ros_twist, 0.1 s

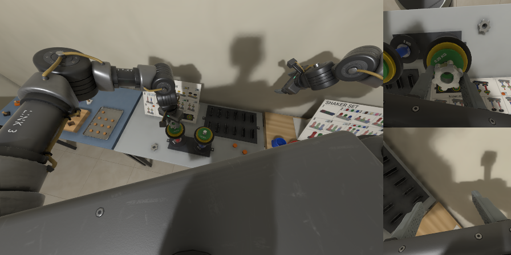R 485 -582 405, 62 -24 -75, 44 -68 59, 84. L 464 -4 276, 0 0 -100, 67 74 0, 46. Base. Head -14 62. Camera 113 -16 863, 46 -11 -88, -24 -97 0

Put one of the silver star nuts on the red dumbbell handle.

right_twist: {linear: {x: 0.000, y: 0.000, z: 0.000}, angular: {x: 0.00, y: 0.00, z: 0.00}}
right_gripper: {position: 0.084}
left_twist: {linear: {x: -0.003, y: 0.000, z: -0.013}, angular: {x: 0.00, y: 0.00, z: 0.00}}
left_gripper: {position: 0.036}
cmd_vel: {linear: {x: 0.000, y: 0.000}, angular: {z: 0.00}}
head: {pan: 0.00, tilt: 0.00}
